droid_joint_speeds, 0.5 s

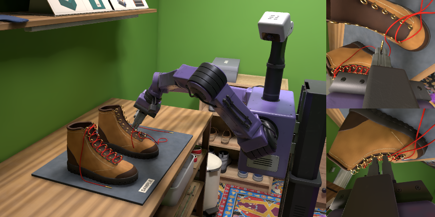R joints 83 35 106 88 -55 -59 121, 593 19 146, 21 80 -56, -79 -19 -58, 12. L joints 147 28 45 107 -54 -70 7, 550 145 163, 47 9 -88, -85 -22 -48, 3. Torso joints 601. Base. Camera 58 1267 671, 30 -89 -34, -94 -33 4

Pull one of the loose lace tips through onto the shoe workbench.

[0.00, 0.00, 0.00, 0.00, 0.00, 0.00, 0.00, 0.87, -0.12, -0.28, -0.05, -0.15, -0.10, 0.04, 0.15, 1.00, 0.000, 0.000, 0.000, 0.000]
